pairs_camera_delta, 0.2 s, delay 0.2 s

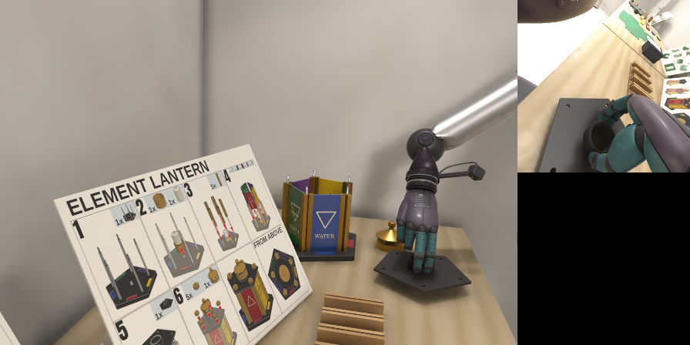R 322 174 964, -3 97 26, -30 24 -92, 44, tips 14 16 124, 24 75 126, 6 76 125, -10 43 56, -22 41 51. Base. Camera 1255, 3 -96 -26

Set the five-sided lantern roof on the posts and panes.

position x=-30 y=-115 z=-26 rotation rx=-0.6 ry=+21.4 rz=+5.8 grip=-15 thumb thumb_x=+2 thumb_y=+29 thumb_z=-7 index index_x=-2 index_y=-15 index_z=-3 middle middle_x=+0 middle_y=-14 middle_z=-4 ring ring_x=+0 ring_y=+0 ring_z=+0 little little_x=+0 little_y=+0 little_z=+0 | base forward=+0 left=+0 turn_left=+0.0
